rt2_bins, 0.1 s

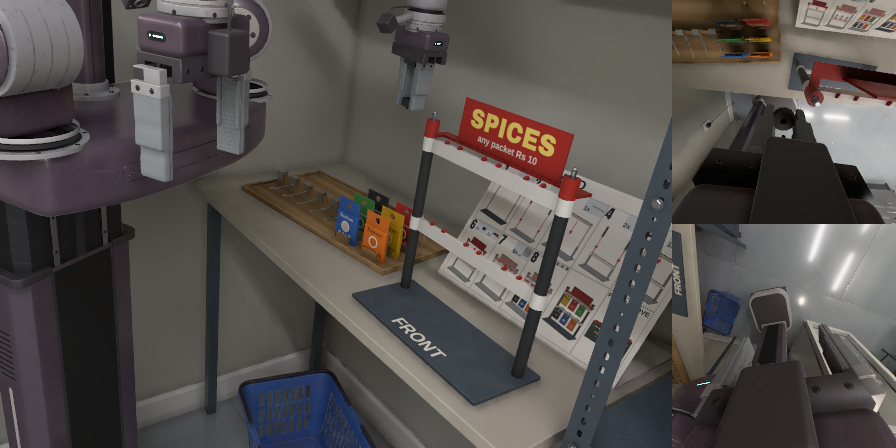R 298 -186 418, 1 1 -100, 0 -100 -1, 94. L 289 402 375, -2 1 -100, 84 -54 -2, 29. Base. Camera 652 -611 601, -39 82 -41, 88 47 10

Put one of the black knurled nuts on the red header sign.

0 128 128 128 128 128 128 0 140 121 132 127 128 130 252 128 128 128
